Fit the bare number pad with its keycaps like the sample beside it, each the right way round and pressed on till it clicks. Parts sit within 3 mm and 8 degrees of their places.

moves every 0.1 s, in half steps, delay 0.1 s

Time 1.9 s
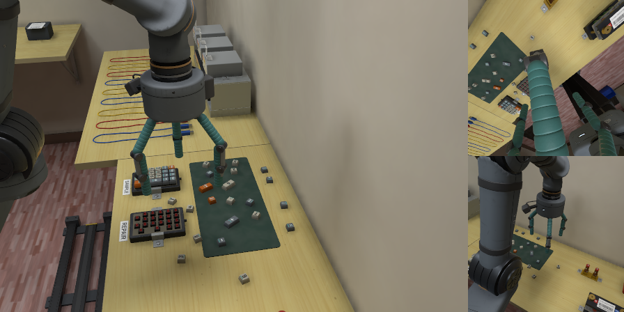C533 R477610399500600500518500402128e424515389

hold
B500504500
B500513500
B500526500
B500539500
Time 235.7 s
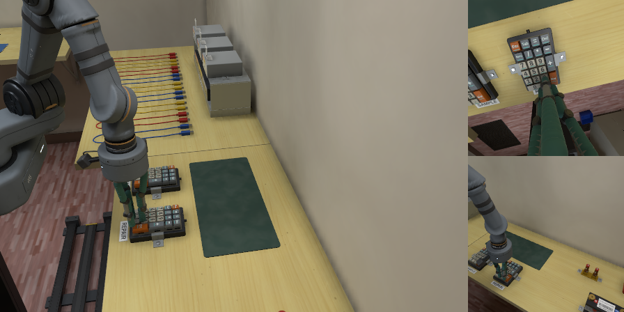C533 R443662432500600501564500423018e419536445

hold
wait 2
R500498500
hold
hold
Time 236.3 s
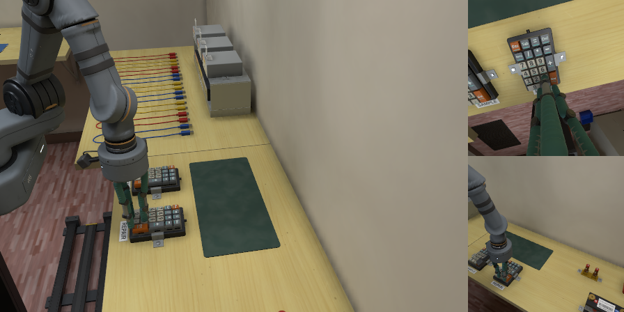C533 R443662432500600501564500423025e419536445

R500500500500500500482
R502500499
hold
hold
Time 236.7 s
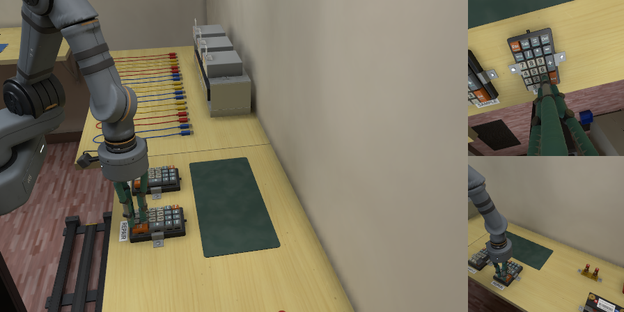C533 R443662431500600501564500423012e419536445

R501502502
R501506502
R500510500
R500512500
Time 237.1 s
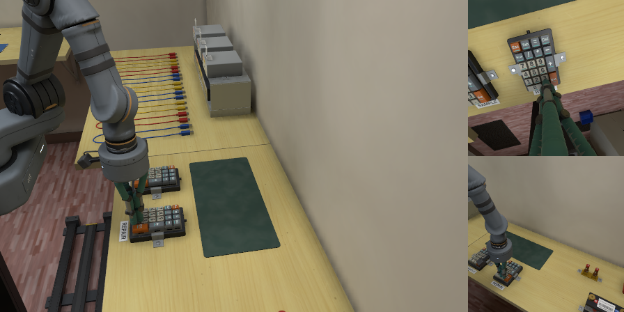C533 R443662432500600501564500423003e419536444

R500516500
R500520500
R500520500500500500497
hold
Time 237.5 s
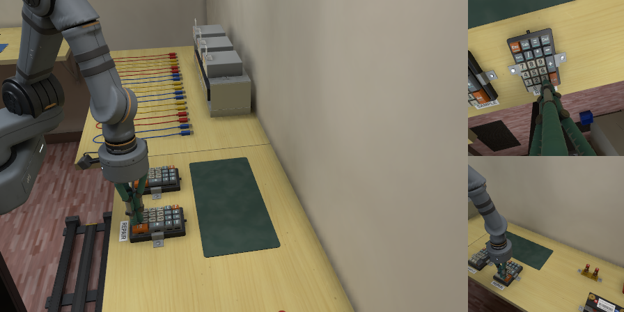C533 R443663432501600500564500423002e420536444

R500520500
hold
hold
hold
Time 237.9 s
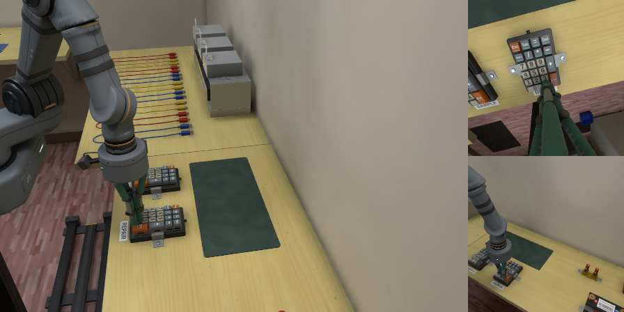C533 R443663432501600500564500423002e420536444

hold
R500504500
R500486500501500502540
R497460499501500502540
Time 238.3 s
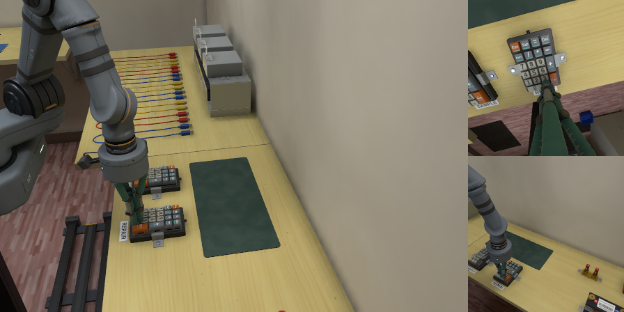C533 R443662432500600501564500423003e419536445

R491438501500500500540
R484420501500500500540
R477410501498500501540
R469412500498500501540
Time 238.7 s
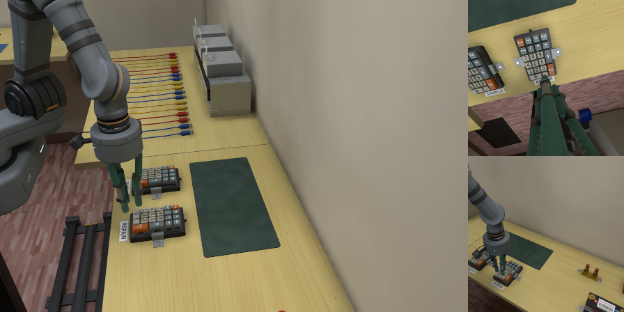C533 R440645432501600500564500423033e405528452

R465422501501500502540
R469438500501500502540
R477458501501500502539
R486480500
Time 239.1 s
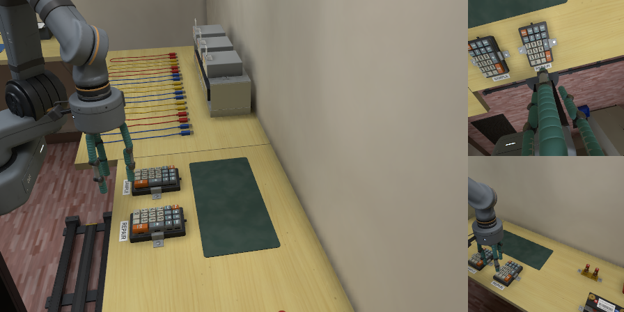C533 R433631432501600501564500423069e392525460

R496494500
hold
hold
hold
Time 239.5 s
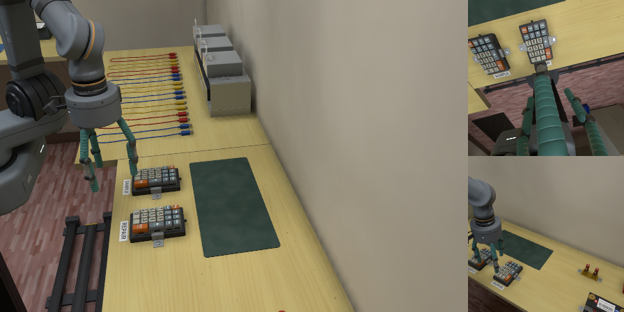C533 R433630432500600501564501423089e391525460

hold
hold
hold
hold
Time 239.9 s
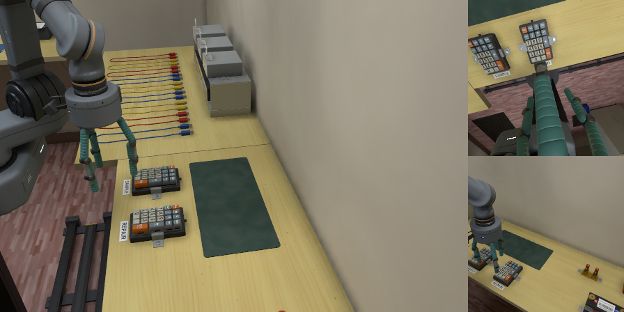C533 R433630432500600501564501423089e391525460

hold
hold
hold
hold
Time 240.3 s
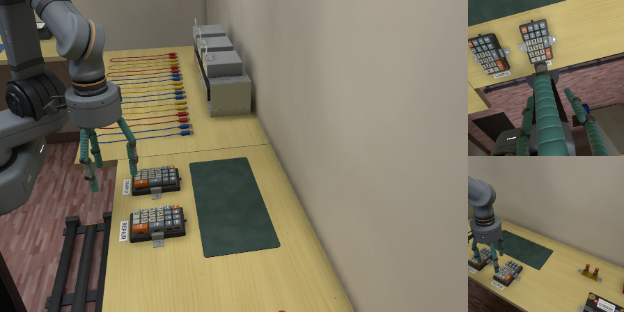C533 R433630432500600501564501423089e391525460

done
